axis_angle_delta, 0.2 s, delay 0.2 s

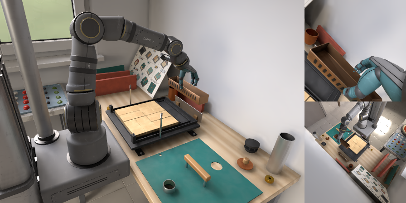R 526 60 225, 0 0 -100, 100 -1 0, 45, tips 12 10 105, 17 68 105, 3 68 105. Base. Camera -42 -589 601, 45 75 -48, 87 -50 4

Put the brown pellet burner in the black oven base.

position: -0.4 8.5 -6.3; rotation: 0.20 0.78 0.59 0.2; gripper: 3.0; thumb: 0.1 2.4 -0.5; index: 0.0 -1.6 -0.3; middle: 0.0 -1.0 -0.2
base: 0.0 0.0 0.0
